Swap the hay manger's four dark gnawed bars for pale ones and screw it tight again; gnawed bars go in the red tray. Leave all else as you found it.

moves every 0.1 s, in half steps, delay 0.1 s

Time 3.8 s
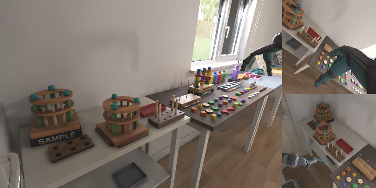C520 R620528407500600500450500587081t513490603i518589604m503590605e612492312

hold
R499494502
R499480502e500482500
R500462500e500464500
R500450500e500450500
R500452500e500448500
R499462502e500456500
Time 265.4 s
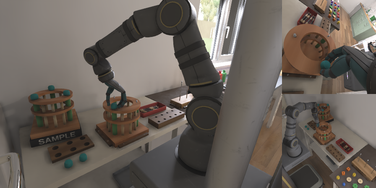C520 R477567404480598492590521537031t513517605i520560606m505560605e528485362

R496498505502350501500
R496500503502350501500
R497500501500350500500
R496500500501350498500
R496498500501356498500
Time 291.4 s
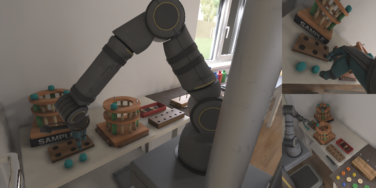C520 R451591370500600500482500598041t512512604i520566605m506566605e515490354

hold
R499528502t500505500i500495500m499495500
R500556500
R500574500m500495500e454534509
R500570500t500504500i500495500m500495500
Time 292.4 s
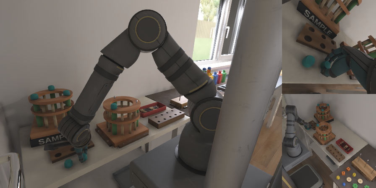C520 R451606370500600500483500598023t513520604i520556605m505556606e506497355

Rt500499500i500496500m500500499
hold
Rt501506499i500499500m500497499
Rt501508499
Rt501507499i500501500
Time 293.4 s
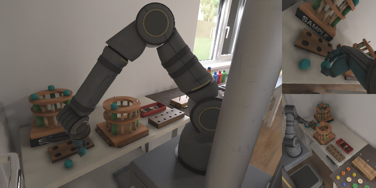C520 R451596370500600500483500598021t513521604i520555605m505555606e510494355

R502348501498434499500m500496498
R506360507498406499500t500505499
R509380518501400498500
R509398527503406499500t500506499
R511418536502414501500i500499500
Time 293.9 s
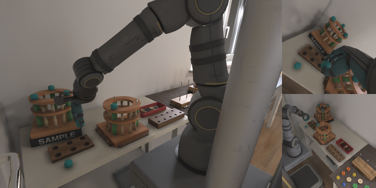C520 R452567371501600499437501578021t513521604i520554605m506555605e536481352

R514438549500422500500
R518458560500428500500
R519468567502432501500
R519476571502430501500
R522484575500428500500
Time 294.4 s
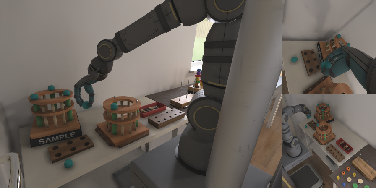C520 R456556383501600500404501529021t513521604i520555605m506555605e548479350

R524492580499424502500
R526498585499418502500
R531498603501402503500
R535498623501384503500
R541498637499372502500
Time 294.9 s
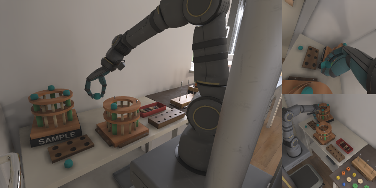C520 R461554400501600500403501474021t513521604i520555605m506555605e540481357

R546502641499368502500
R546512631497374501500e405614639
R543520620498384499500e425634635
R532536591498408499500e448626604
R521550559500442500500
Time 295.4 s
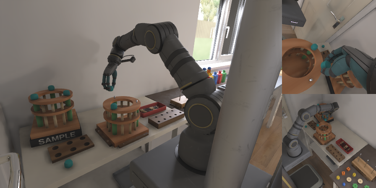C520 R470556428500600500461500408021t513521604i520555605m506555605e519499384

R511548528500472500500
R506530510
hold
hold
hold
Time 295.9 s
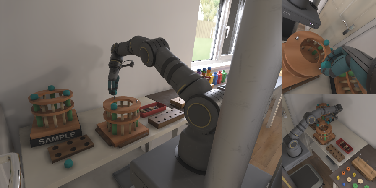C520 R472563433500600500478500402021t513521604i520555605m506555605e515511393

hold
R501502503t499505499m500495499
R500506504
R502508505
R501506503
R502506501
R502508501
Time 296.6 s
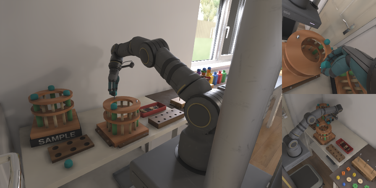C520 R472564434500600500478500402021t513521604i520554605m506555606e515512394

R502510501
R502510501
R500510500
R500510500
R500508500
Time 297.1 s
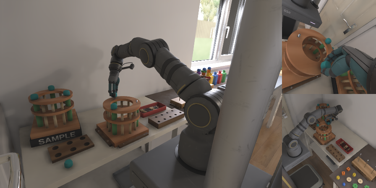C520 R472566434500600500478500402021t513521604i520554605m506555606e515512394

hold
hold
R500502500500510500500t499508498m499495498
R499502502500552500500t500513497i500496499m499493497
R497502501500598500500t500515496m499492497
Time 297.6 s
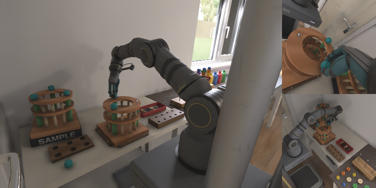C520 R472568434500600500471500404021t512521604i520554605m505554605e516511393

R497500501500632500500i500495499
R498500499500644500500e545404420
R499500502500648500500i499496499
R499500502500648500500
R501500503500648500500
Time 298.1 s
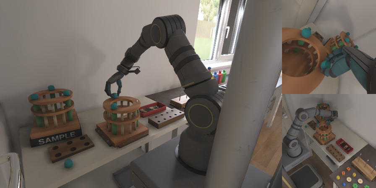C520 R472567434501600500403501475020t512521604i520553605m505554605e525492377

R502502501502646501500
R502502501502632501500
R502502501502618501500
R501502503500606500500e486492440
R501504503500602500500t503512497m500490496
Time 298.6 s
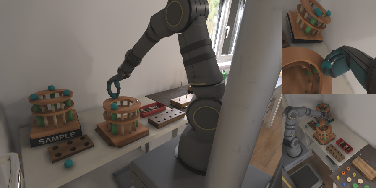C520 R472568434501600499419501559020t511522604i520554605m505555605e531484364

R501504503500602500500
R501504503501608498500e385552397
R501500503504622497500
R502498501504636495500
R502496501504644495500
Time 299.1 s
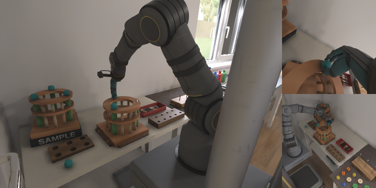C520 R472568435499600498486502599020t514522604i520554605m505555605e514490347

R502498501504648497500
R502498501502650496500
R502500501501650498500
R503500499501648498500t499512497
R503500499501630498500
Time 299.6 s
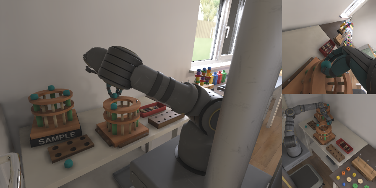C520 R472568435499600500587501549020t513522604i520554605m505555605e490520351

R503500499499586497500
hold
hold
R503498499
hold
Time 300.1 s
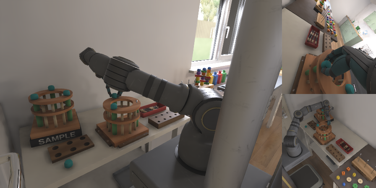C520 R472568435500600500599500513020t513522604i520554605m505555605e490525363

Rt500511498m500491497
Rt500504499i500498500m500496499
Rt500499500i500501500m500501500
R501500498500496500500
R501500498500492500500t500499500i500502500m500502500
R500498500499456502500t500498500i500503500m500502500
R501498503497412505500t500497500i500503500m500503500e503466406
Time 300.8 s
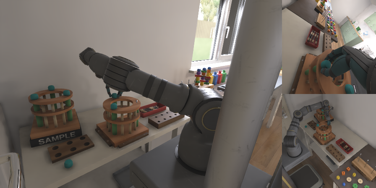C520 R472568435500600500598500520024t513520604i521556605m506557605e489524361

R502496501497376505500
R504496502497360505500t500499500
R502496501496354503500i500502500m500502500
R502498501496352503500
R500500500495352502500
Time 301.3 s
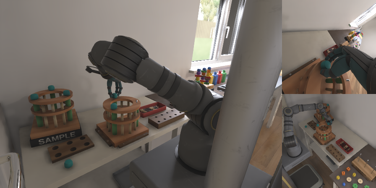C520 R472567435498600495548505588029t513518604i521559605m506560605e494512343

R502502501496354500500
R499502502496356500500
R497498501496358500500
R497490501497360501500
R496488503498362499500
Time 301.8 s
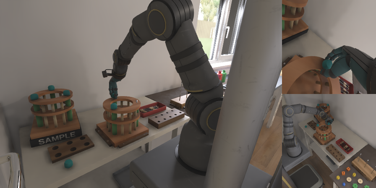C520 R472569434507599492439511578030t513518604i521560605m506561605e523486358

R496490503498360499500e518508573
R497494501497356496500
R498498499497354496500
R500500500497354496500
R501500498497354496500
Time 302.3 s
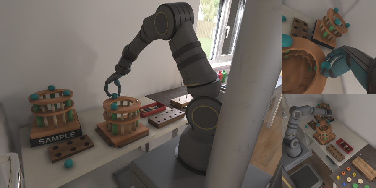C520 R472567434514599503402514487030t513518604i521560605m506561605e523490373

R503502499500354496500
R504502497502354496500e460564561
R505502498502354496500
R505500498504354497500
R507500499505356498500
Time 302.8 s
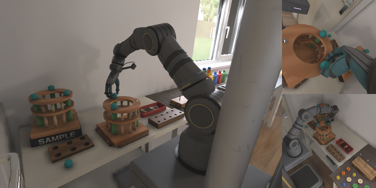C520 R472567434507599516456517412030t513518604i521560605m506561605e517501384

R506500501504370500500
R504498500503392499500
R504498502503410499500
R502500501503422499500e496504498
R502500501502444501500
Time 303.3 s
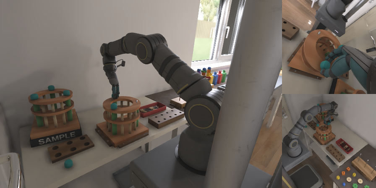C520 R472567434492598518538520410030t513518604i521560605m506561605e512508387

R502500501502468501500
hold
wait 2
Rt500502500i499498500m500498500
R502498501t500505500i499495500m500495500
R502498501500502500500t500505500m500495500
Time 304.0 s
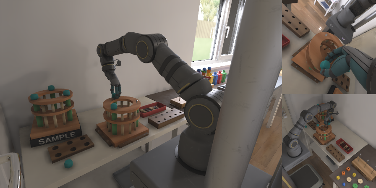C520 R472567434488598518555521419029t513518604i520559605m506560605e512508387

R501498503500504500500t500502500i500495500m500494500
R502500501500510500500t500499500m500494500
R500500500500544500500t500502500i500499500m500499500
R499500502500588500500t501508498i500497499m500497498
R497500501499622502500t501514497i499495499m499496498
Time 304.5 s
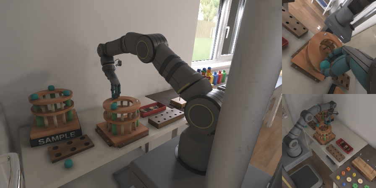C520 R472567434491598519543521412024t512519605i520555606m506555606e513507388

R497500501499638502500t502512497
R497498501499644502500t503512497i499494498m499495498
R496498503500644500500t504513497m500494498
R496500503500644500500t504514497i499494498
R496500503499644502500
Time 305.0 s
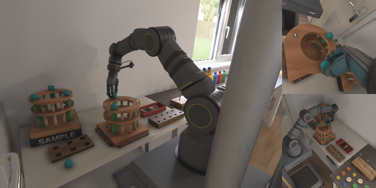C520 R472567434511598518449522417021t512521604i520555605m505555605e520499384

R498500504499646502500i499493498
R500498504499646502500
R500498504500644500500
R500500504502644501500
R503500504502644501500e501474432
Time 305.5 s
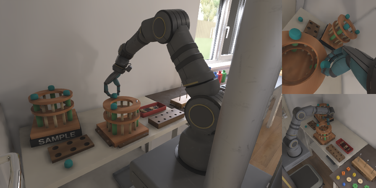C520 R472567435522598499402522503021t512522604i520555605m505555605e525489373

R503500504502644501500
R503500504502644501500
R504500502502644501500
R504500502502644501500
R504500502502644501500e422538441
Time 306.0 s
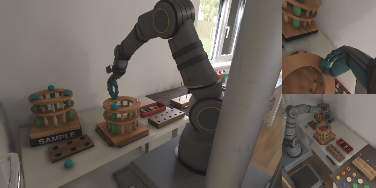C520 R472567435510598480455522586021t512522604i520555605m505555605e519488360

R506500501503644499500
R504498500503644499500
R504498500503644499500
R504500500501644498500
R504500497501644498500
